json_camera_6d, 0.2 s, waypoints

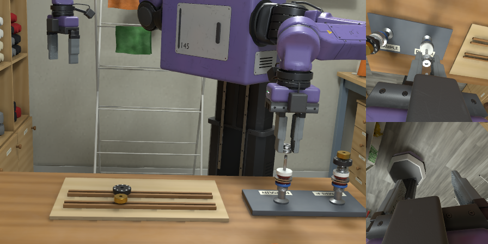R -359 -194 1488, -5 97 25, -73 -20 65, 94. L 210 47 1000, -5 97 25, -100 -3 -8, 21. Base. Camera 420, 5 -97 -25
{"right": {"position": [-0.359, -0.194, 1.488], "rotation": [-0.677, 0.149, -0.721, -0.735, -0.205, 0.647], "gripper": 0.094}, "left": {"position": [0.210, 0.047, 1.000], "rotation": [0.073, 0.250, -0.965, -0.996, -0.030, -0.084], "gripper": 0.021}, "base": [0.000, 0.000, 0.000]}

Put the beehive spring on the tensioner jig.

{"right": {"position": [-0.359, -0.193, 1.488], "rotation": [-0.677, 0.149, -0.721, -0.734, -0.205, 0.647], "gripper": 0.094}, "left": {"position": [0.209, 0.052, 1.002], "rotation": [0.075, 0.251, -0.965, -0.996, -0.031, -0.085], "gripper": 0.000}, "base": [0.000, 0.000, 0.000]}
